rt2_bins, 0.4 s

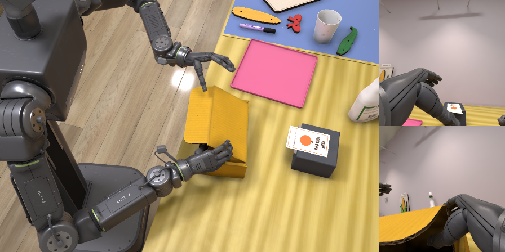R 527 -71 125, 43 84 -32, 82 -21 54, 58, tips 13 4 105, 17 74 105, 3 75 105, -12 73 102, -22 74 92. L 512 96 222, 62 -68 -40, -72 -27 -64, 81, tips 13 11 103, 18 -89 104, 3 -89 105, -10 -90 102, -23 -87 86. Base. Camera 508 -674 1091, -6 56 -82, 100 10 0

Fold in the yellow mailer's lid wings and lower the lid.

0 128 128 128 128 128 128 72 128 128 128 128 128 128 128 128 128 129 129 129 127 130 128 129 54 126 177 128 139 0 128 128 128 128 128 128 128 128 128 128 128 128 128 128 128 128 128 128
